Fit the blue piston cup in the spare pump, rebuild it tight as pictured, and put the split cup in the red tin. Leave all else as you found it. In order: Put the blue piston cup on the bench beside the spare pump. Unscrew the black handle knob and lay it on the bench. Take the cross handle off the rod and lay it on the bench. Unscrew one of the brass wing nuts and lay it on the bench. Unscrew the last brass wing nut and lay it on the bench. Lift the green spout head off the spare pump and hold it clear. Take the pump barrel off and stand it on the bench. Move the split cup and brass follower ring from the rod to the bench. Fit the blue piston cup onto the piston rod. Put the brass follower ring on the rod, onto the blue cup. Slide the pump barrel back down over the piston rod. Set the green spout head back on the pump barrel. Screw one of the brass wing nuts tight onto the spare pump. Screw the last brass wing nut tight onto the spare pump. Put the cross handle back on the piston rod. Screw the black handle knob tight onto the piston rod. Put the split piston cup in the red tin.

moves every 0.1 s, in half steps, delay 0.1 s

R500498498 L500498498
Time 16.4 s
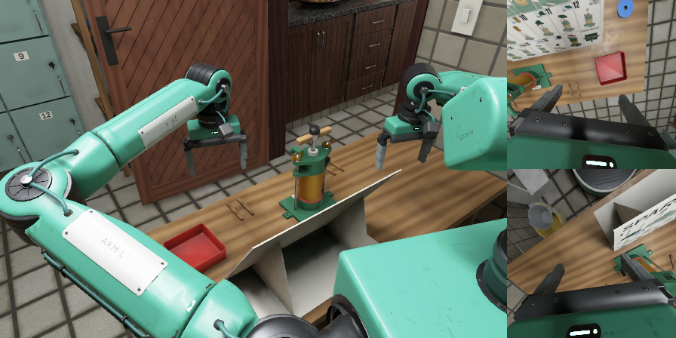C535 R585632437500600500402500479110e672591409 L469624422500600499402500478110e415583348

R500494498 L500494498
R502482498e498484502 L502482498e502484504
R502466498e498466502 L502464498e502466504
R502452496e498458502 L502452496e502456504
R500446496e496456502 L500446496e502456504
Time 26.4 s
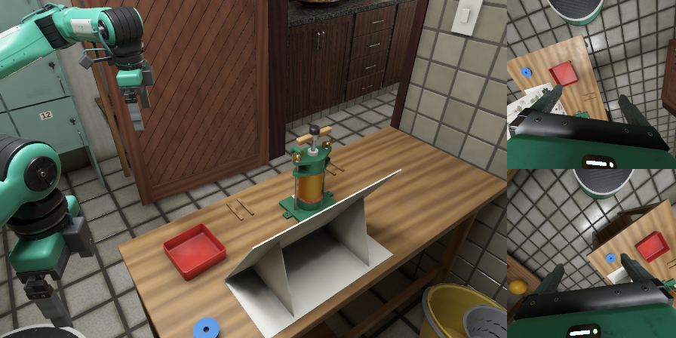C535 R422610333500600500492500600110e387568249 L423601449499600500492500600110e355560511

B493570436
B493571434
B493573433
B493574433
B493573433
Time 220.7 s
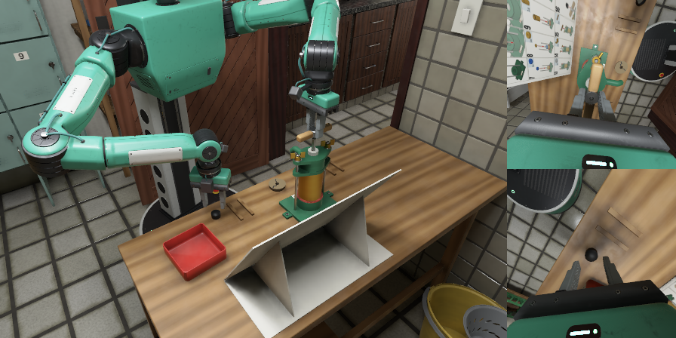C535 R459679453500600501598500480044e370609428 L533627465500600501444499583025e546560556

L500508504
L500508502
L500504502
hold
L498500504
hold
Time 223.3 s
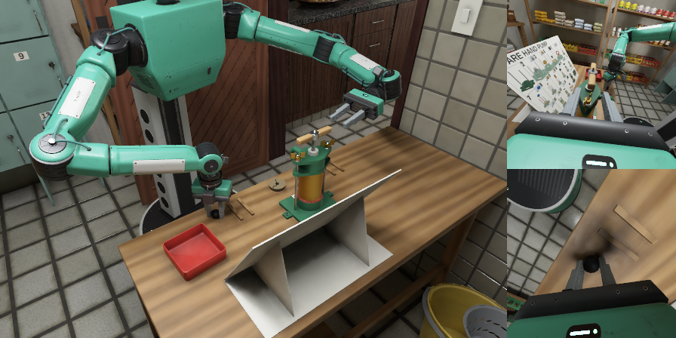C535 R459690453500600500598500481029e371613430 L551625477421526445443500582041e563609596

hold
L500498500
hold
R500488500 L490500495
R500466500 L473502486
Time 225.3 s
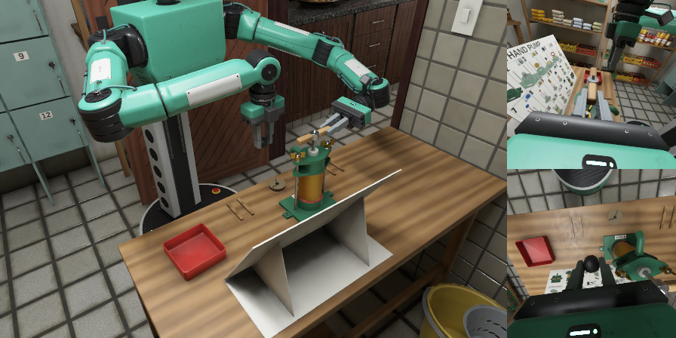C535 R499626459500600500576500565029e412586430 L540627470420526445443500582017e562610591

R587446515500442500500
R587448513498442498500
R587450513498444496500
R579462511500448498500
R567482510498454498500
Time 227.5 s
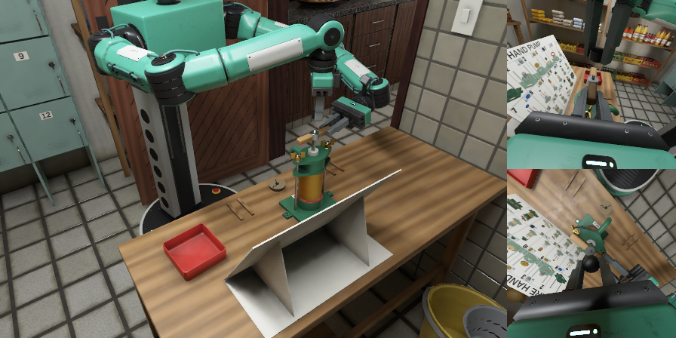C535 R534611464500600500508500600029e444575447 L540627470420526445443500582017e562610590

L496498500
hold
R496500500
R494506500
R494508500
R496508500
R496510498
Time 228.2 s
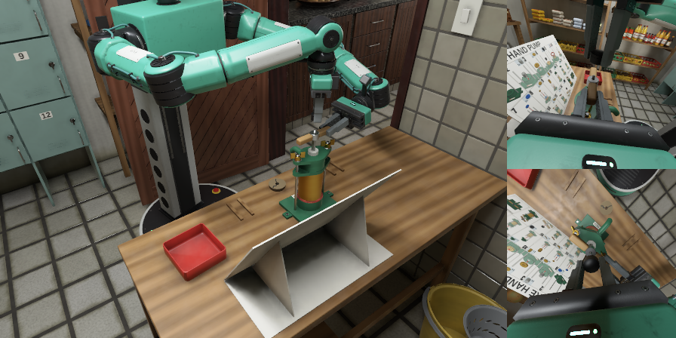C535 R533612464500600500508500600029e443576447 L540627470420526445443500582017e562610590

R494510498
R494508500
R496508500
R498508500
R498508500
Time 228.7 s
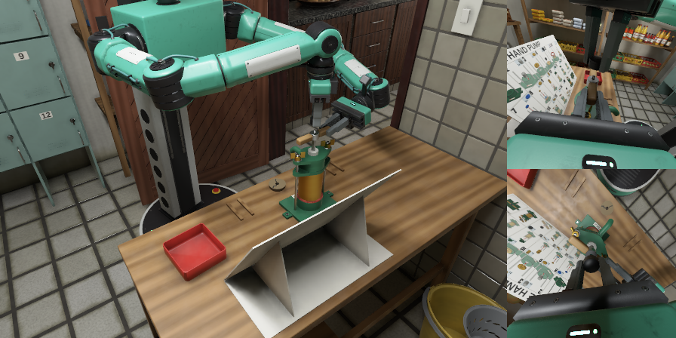C535 R533616463500600500508500600029e443578446 L540627470420526445443500582017e562610590

R496508502
R496510502
R496510500
R498508500
R498508502
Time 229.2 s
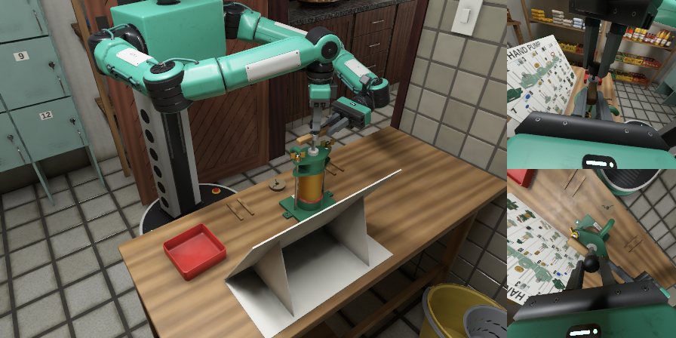C535 R533618463500600500508500600029e442579446 L540627470420526445443500582017e562610590

R496510502
R496510500
R496508500
R498506500
hold
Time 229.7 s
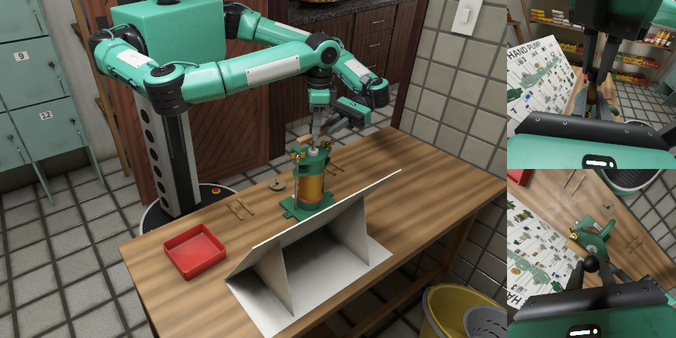C535 R533621463500600500508500600029e442581446 L540627470420526445443500582017e562610590

hold
R496498500
hold
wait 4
R498498500500516500500
R498498500500534500500
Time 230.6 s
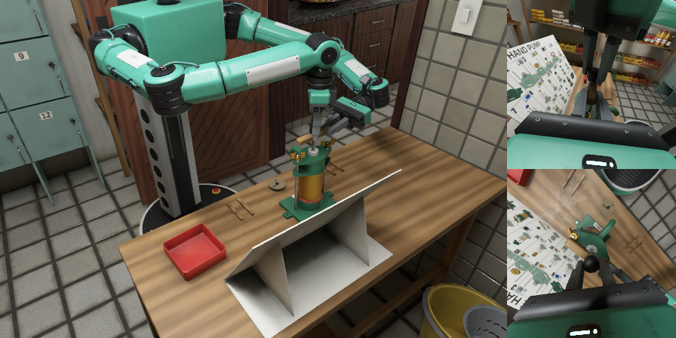C535 R533621463500600500510500600029e442581445 L540627470420526445443500582017e562610590

R496498502500552500500
R496498502500568500500
R496498500500588500500
R498498500500606500500
R498498502500614500500
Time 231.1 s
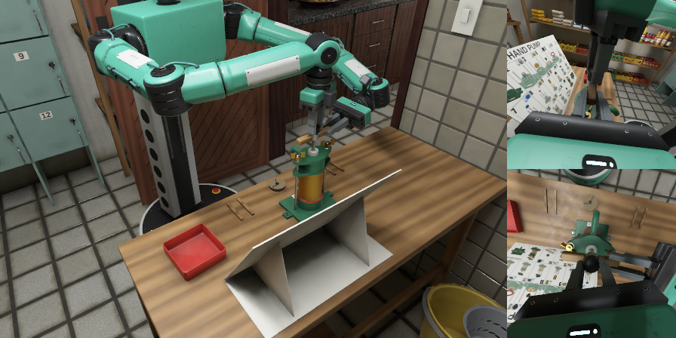C535 R533621463500600500569500573029e442581445 L540627470420526445443500582017e562610590

R498498502500614500500
R498498502500616500500
R498498502500616500500
R498498502500614500500
R498498502500614500500
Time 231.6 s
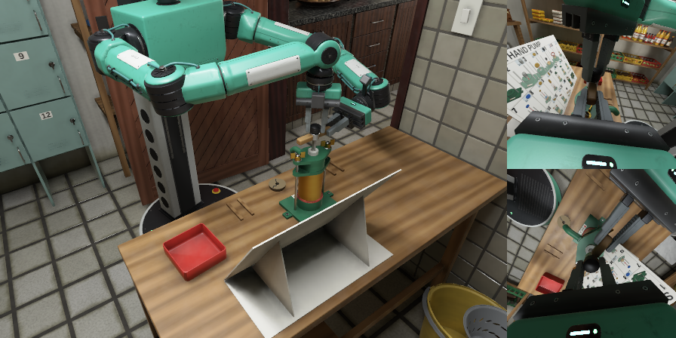C535 R533621463499600499596500472029e443581446 L540627470420526445443500582017e562610590

R498498502500616498500
R498498502500616498500
R498498502502616500500
R500498502502614500500
R500498502500614500500
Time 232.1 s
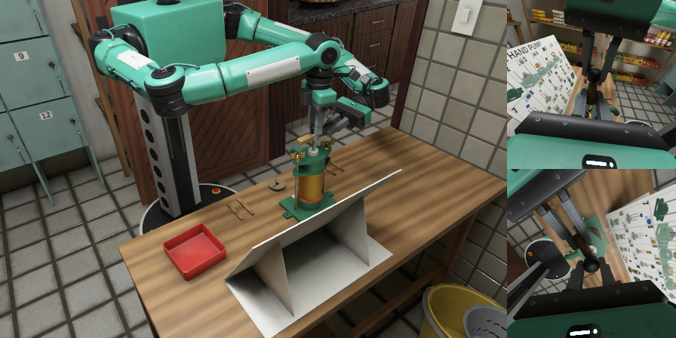C535 R532621463499600500519500402029e443582446 L540627470420526445443500582017e562610591

R500498502500616498500e506512504
R500498500500616498500
R500498500500616498500
R500498500500614498500
R500498500500614498500
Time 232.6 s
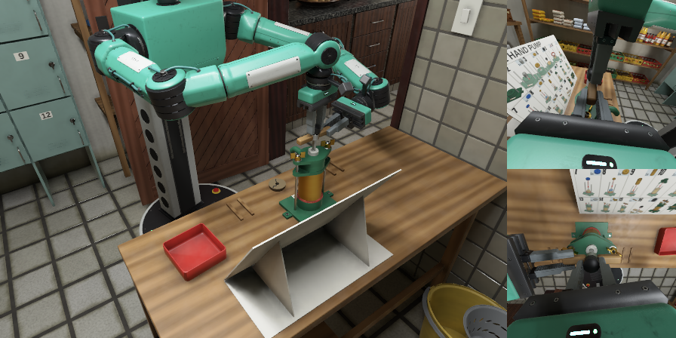C535 R532621463499600500421499439029e443583446 L540627470420526445443500582017e562610591

R500498500500616498500
R498498498500616498500
R498498498500616498500
R498498498500614500500
R498498500500616500500
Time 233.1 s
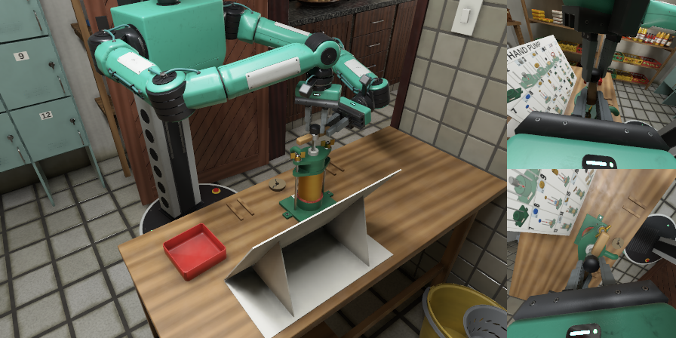C535 R533621463500600501415499552029e443585446 L540627470420526445443500582017e562610590

R498498500500608500510
R498498500500566500509
hold
hold
R496500500500492500500
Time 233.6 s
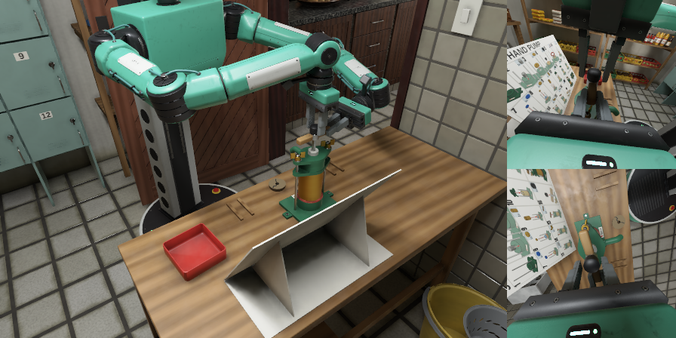C535 R533621463500600500452500588038e443585446 L540627470420526445444500583017e562610590

R496500500500450500500
R496498500500406498500
R498496500500388498500
R496498500500384500500
R496498500500382500500
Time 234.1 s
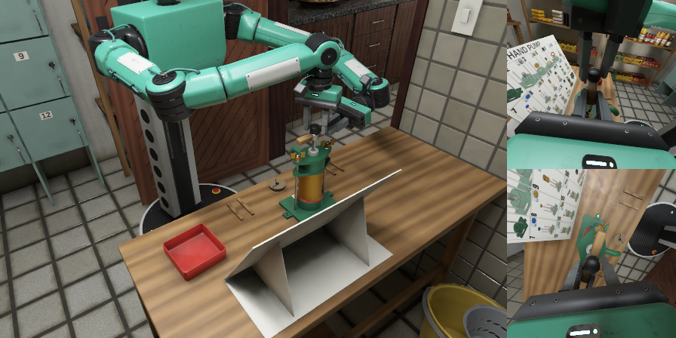C535 R533622463500600501403500525038e443584446 L540627470420526445443500583017e562610590

R498498500500384498500
R498498500500384498500
R496498500500384498500
R496496500500384498500
R496498500500384500500
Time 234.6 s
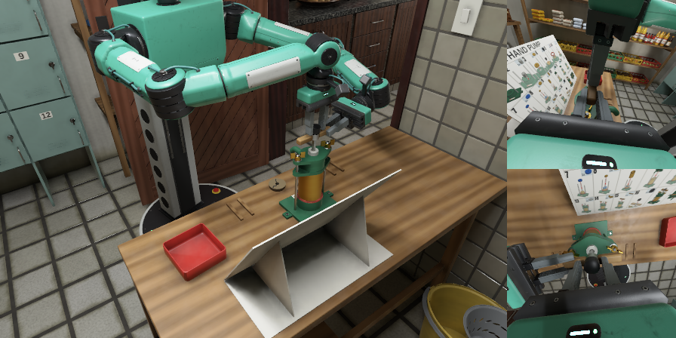C535 R533622463500600501427500432038e443583446 L540627470420526445443500583017e562610590

R498498502500382500500
R498498502500384498500
R496498500500384498500
R496498498500384498500
R498498500500384500500
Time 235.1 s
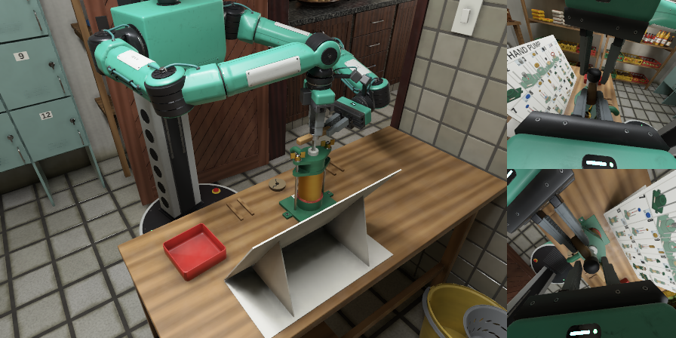C535 R533621463500600500529500404038e443582446 L540627470420526445443500582017e562610590

R498498500500382500500
R496498500500384498500
R496498500500384498500
R496498500500382500500
R498498500500384500500
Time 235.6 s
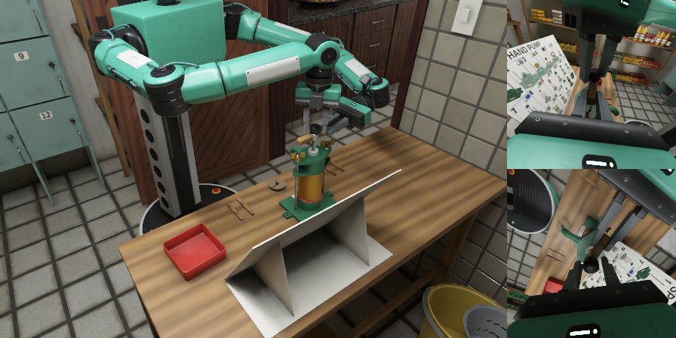C535 R533621463500600500599500484038e442581445 L540627470420526445443500582017e562610590

R498498500500384500500
R496498502500384500500
R496498502500384498500
R498498500500382498500
R498498500500382500500
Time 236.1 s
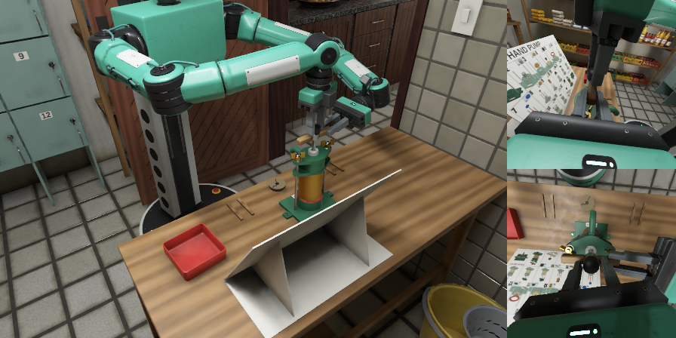C535 R533622463500600500558500581038e442580445 L540627470420526445443500582017e562610590

R496498500500392500482
R496498500500434500500
R496498500500476500500
hold
hold
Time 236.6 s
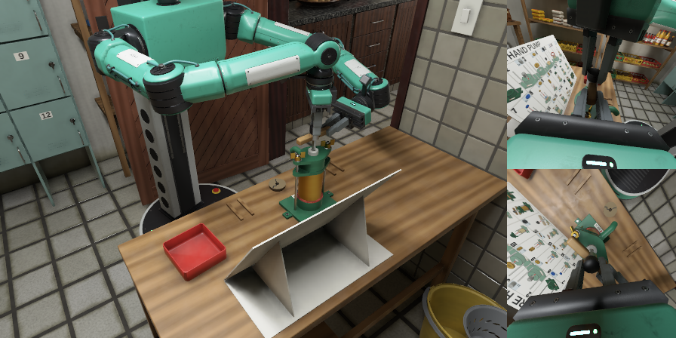C535 R533621463500600500498500600029e442580445 L540627470420526445443500582017e562610590

hold
R498498500500550500500
R498498500500600500500
R498498500498616500500e508510506
R496498500498616500500
R496498500500616500500
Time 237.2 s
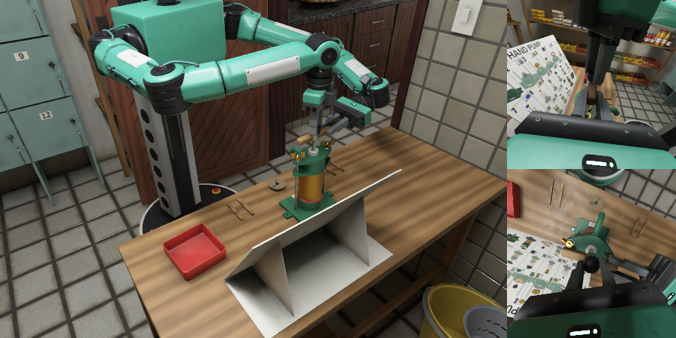C535 R533622463500600500554500584029e442581446 L540627470420526445443500582017e562610590

R496498500500616500500
R496498500500618500500
R498498500500616500500
R498498502500616502500
R498498502500618500500
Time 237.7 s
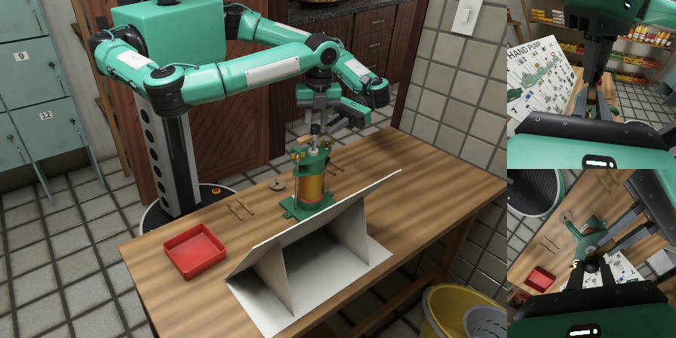C535 R533622463500600500599500488029e442581445 L540627470420526445443500582017e562610590

R498498502500618500500
R498498500502616500500
R498498500500616500500
R498498502500616500500
R498498502500616500500
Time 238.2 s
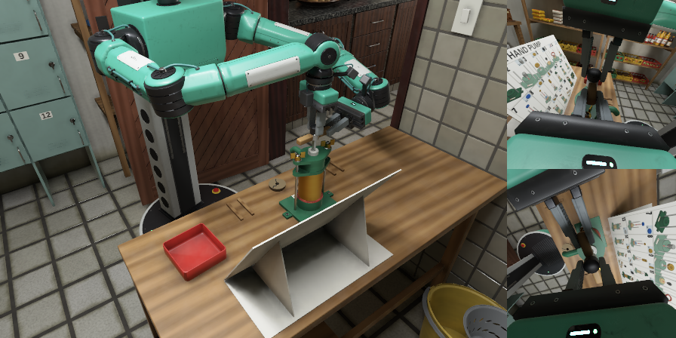C535 R532622463500600500533500406029e443582446 L540627470420526445443500582017e562610590

R498498502502618500500
R498498500502618500500
R498498500500616500500e506512504
R498498502500616500500
R498498502500618500500
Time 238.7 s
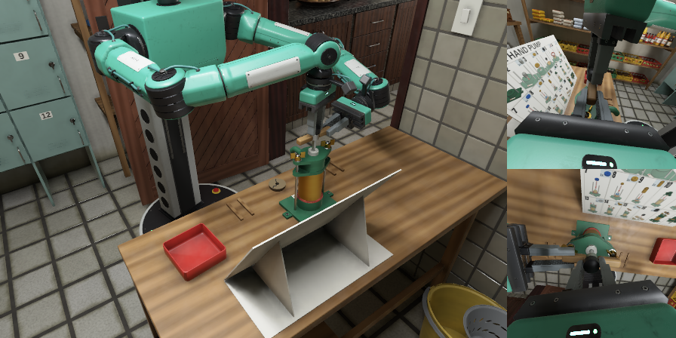C535 R532622463499600500422500437029e443584446 L540627470420526445443500582017e562610590

R498498500500616500500
R498498500500616500500
R498498500500618498500
R498498500500616498500
R498498500500616500500
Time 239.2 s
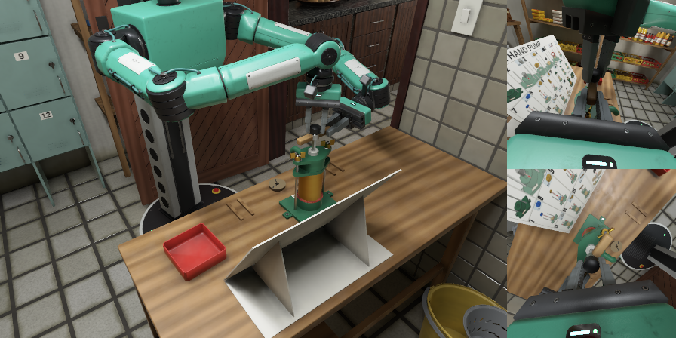C535 R533622463500600500409500542029e443585446 L540627470420526445443500582017e562610590

R498498500500608500510
R498498500500568500509
R496498500500524500500
hold
R496498500500492500500
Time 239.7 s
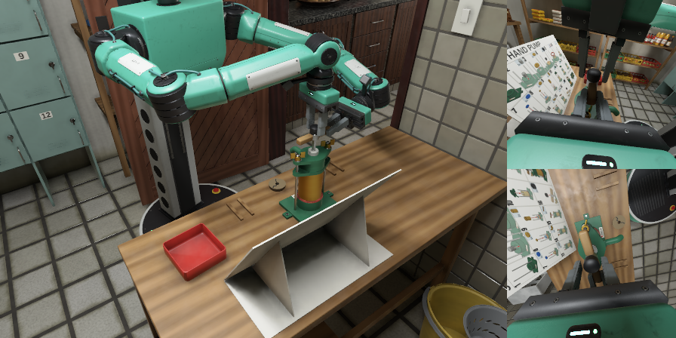C535 R533622463500600500452500588038e443585446 L540627470420526445443500582017e562610590

R498498500500450498500
R498498500500406498500
R496498500500386500500
R496498502500384500500
R498498502500384500500
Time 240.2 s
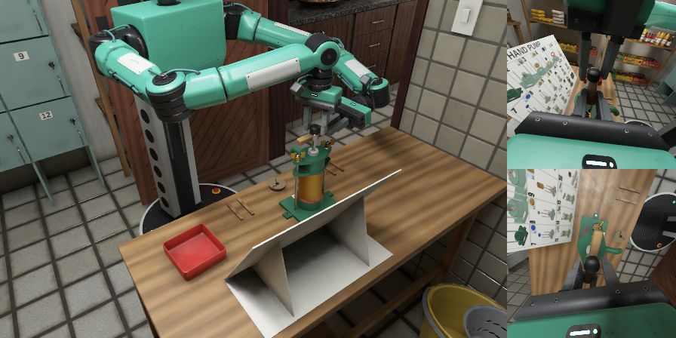C535 R533622463500600500411500546038e443585446 L540627470420526445443500582017e562610590

R496498500500384498500
R496498500500384498500
R496498500500382500500
R498498500500382500500
R498498500500384498500
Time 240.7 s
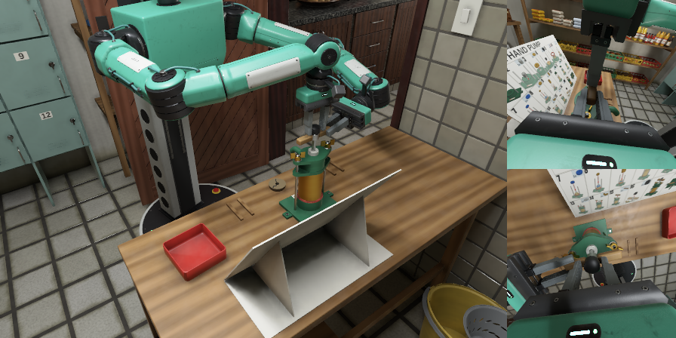C535 R533622463499600500420500440038e443583446 L540627470420526445443500582017e562610590

R496498500500384498500
R496498500500384500500
R498498500500384500500
R498498500500384498500
R496498500500384498500
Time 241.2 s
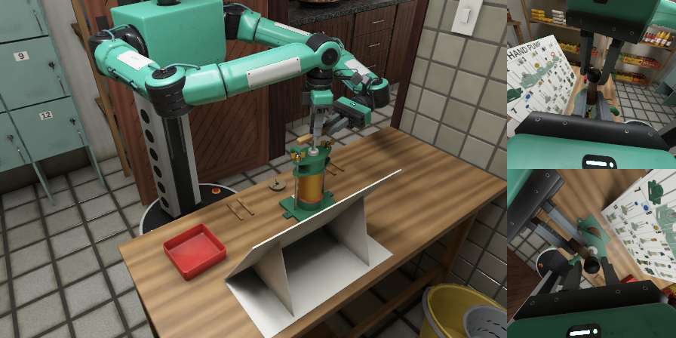C535 R533622463499600500518500402038e443582446 L540627470420526445443500582017e562610590

R496498500500384500500
R498498500500384500500
R498498500500382500500
R496498500500384500500
R496496500500384500500
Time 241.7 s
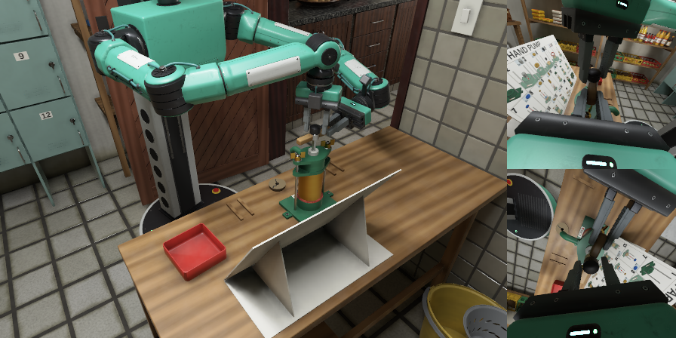C535 R533622463500600500596500473038e443581446 L540627470420526445443500582017e562610590

R496496500500384498500
R498498502500384498500
R498500502500384500500
R498498500500384500500
R496498500500382500500
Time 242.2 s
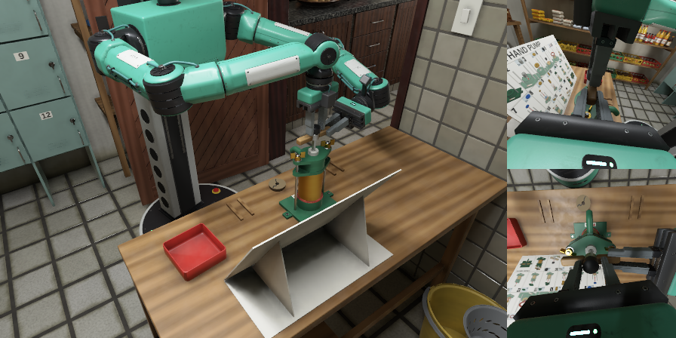C535 R533622463500600500567500574038e442580445 L540627470420526445443500582017e562610590

R496498500500392500482
R496498500500434500500
R498498500500476500500
hold
hold
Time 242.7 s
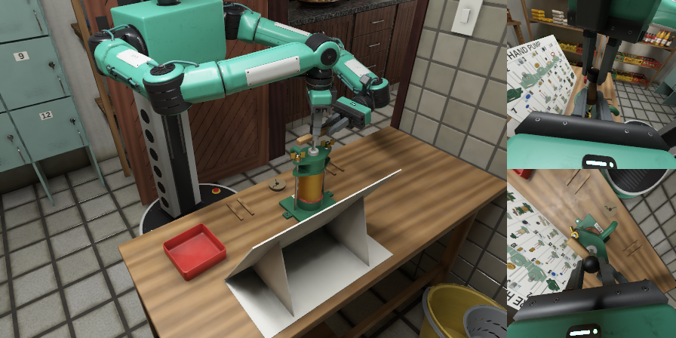C535 R533622463500600500498500600029e442580445 L540627470420526445443500582017e562610590

hold
R496498500500550500500
R496498500500600500500
R496498500500614500500
R496498500500616500500e506512504
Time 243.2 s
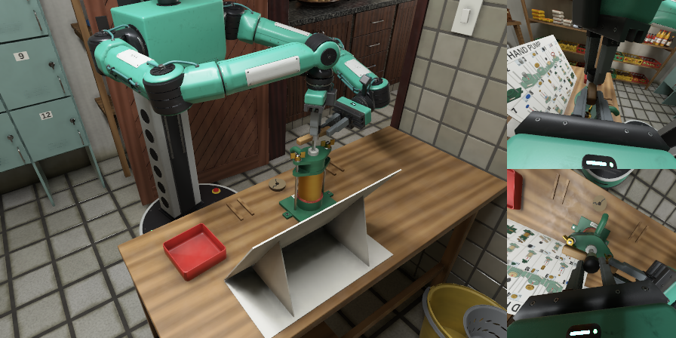C535 R533622463500600500545500589029e442580445 L540627470420526445443500582017e562610590

R498498500500616500500
R498498502500618500500
R498498502500616500500
R498498502500616500500
R498498502500618500500
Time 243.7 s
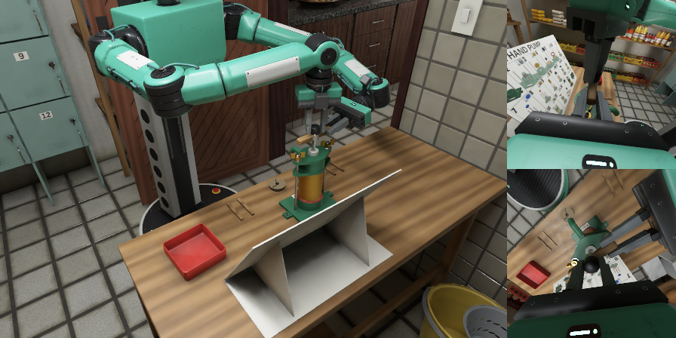C535 R533622463500600499599500488029e442582445 L540627470420526445443500582017e562610590

R498498502500618500500
R498498502502616500500
R498498502502616500500
R498498502502618500500
R498498502502616500500
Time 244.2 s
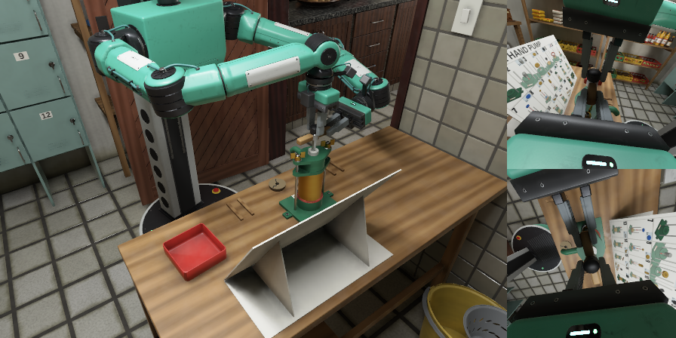C535 R533622463500600499533500405029e443582446 L540627470420526445443500582017e562610591

R498498502502616500500
R498498502502616500500
R498498502502618500500
R498498502502618500500
R498498502502616500500e504514504 Le496502492
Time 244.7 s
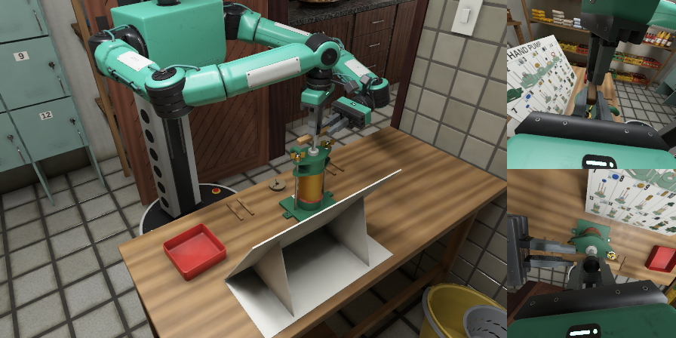C535 R532622463499600500438499422029e443582446 L540627470420526445443500582017e562610591

R498498500500616498500
R498498500500616498500
R498498500500618500500
R498498500500616500500
R498498500500616498500
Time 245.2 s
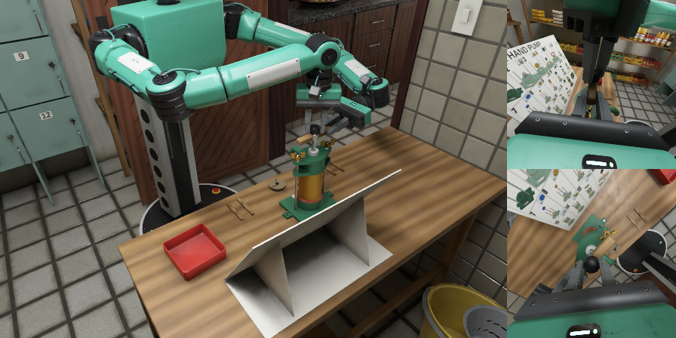C535 R533622463499600500402499521029e443584446 L540627470420526445443500582017e562610590

R498498500500618498500
R498498500500610500510
R498498500500566500509
R498498500500524500500
hold
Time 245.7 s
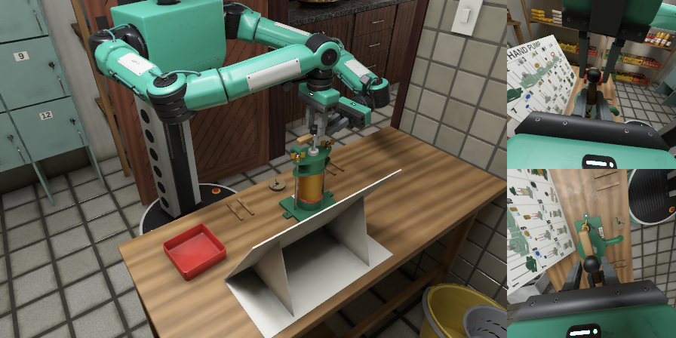C535 R533622463500600500452499588038e443586446 L540627470420526445443500582017e562610590

R496498500500490498500
R496498500500450498500
R496498500500406500500
R498498500500386500500
R498498502500384498500
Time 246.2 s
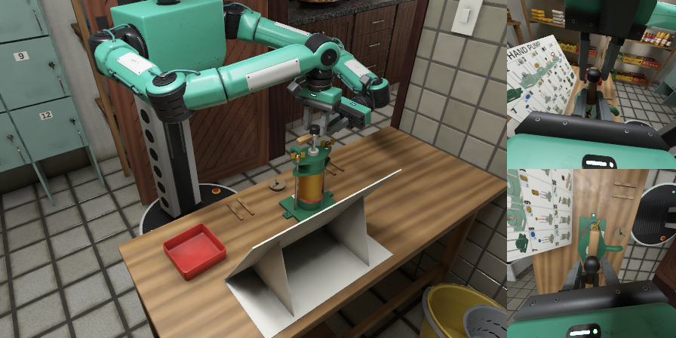C535 R533622463500600501417500555038e443585446 L540627470420526445443500582017e562610590

R496498502500384498500
R496498500498384500500
R496498500498384500500
R498498500500382500500
R498498500502384498500
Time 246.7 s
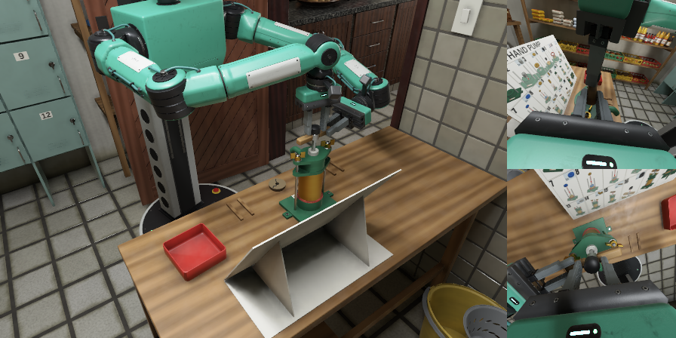C535 R533622463499600500414499450038e443583446 L540627470420526445443500582017e562610590

R496498500500384498500
R496498500500382500500
R498498500500384500500
R498498500500384498500
R496498500500384498500
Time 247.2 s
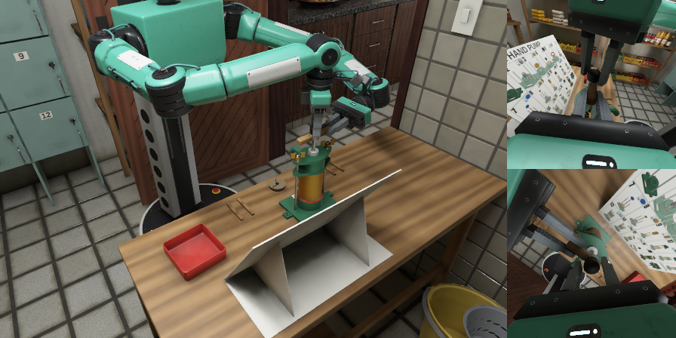C535 R533622463499600500507500400038e443582446 L540627470420526445443500582017e562610590

R496498500500384500500
R496498500500384500500
R498498500500384500500
R498498500500382500500
R496498500500382500500
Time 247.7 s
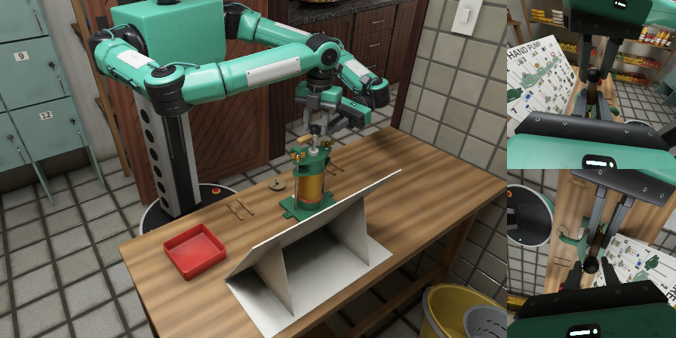C535 R533622463500600500596500473038e443581446 L540627470420526445443500582017e562610590

R496498500500384500500
R496498500500384498500
R498498502500384498500
R498496500500384500500
R498496500500384500500
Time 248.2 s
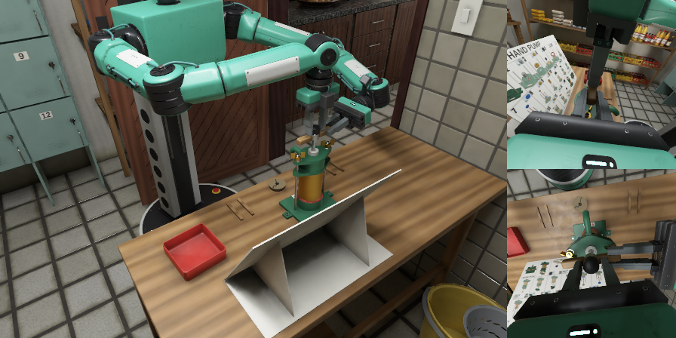C535 R533622463500600500575500566038e442580445 L540627470420526445443500582017e562610590

R496498500500384500500
R496500500500392500482
R498498500500432500500
R498498502500476500500
hold
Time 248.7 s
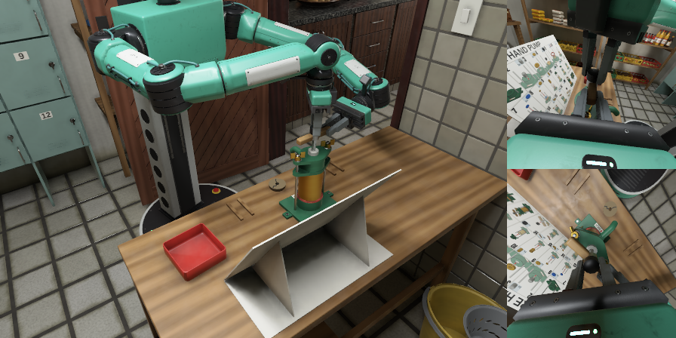C535 R533622463500600500499500600028e442580445 L540627470420526445443500582017e562610590

hold
hold
R496498500500550500500e506510504
R496498500500600500500
R496498500500614500500
R496498500500616500500
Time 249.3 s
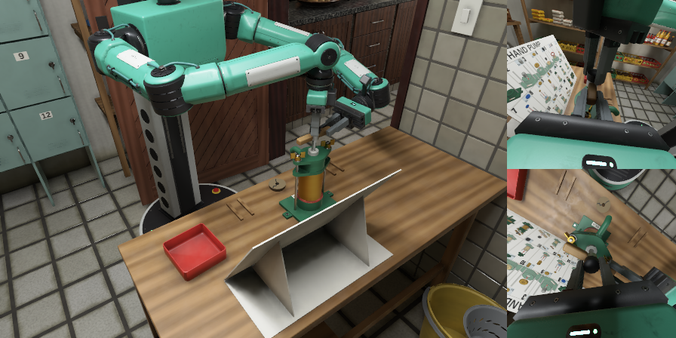C535 R533622463500600500535500594028e442581445 L540627470420526445443500582017e562610590

R498498500500618500500
R498498502500618500500
R496498502500616500500
R496498502500616500500
R498498500500616500500
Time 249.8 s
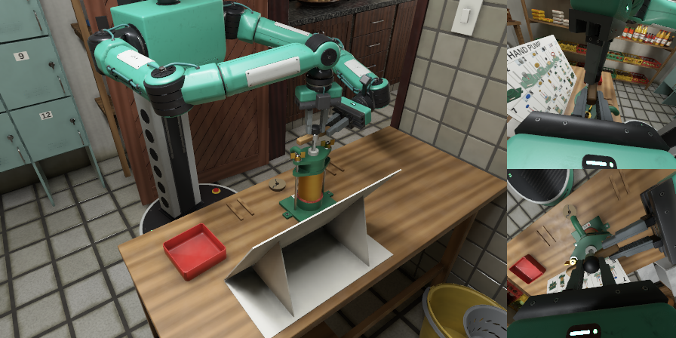C535 R533622463500600500599500510028e442581445 L540627470420526445443500582017e562610590

R498498500500616500500
R498498502500618500500
R498498502500618500500
R498498502500618500500
R498498502500616500500
